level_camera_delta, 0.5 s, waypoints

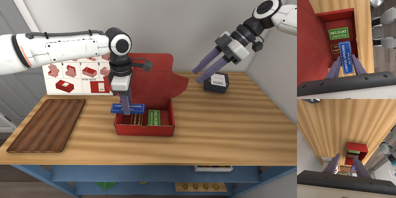R 200 301 451, -56 83 4, -5 1 -100, 55. L -84 395 362, 0 100 -1, -3 -1 -100, 43. Base. Head 0 44. Camera 1370, 0 69 72, 100 0 0

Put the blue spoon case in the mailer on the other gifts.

R500500500 L570513510501501500496 B500500500
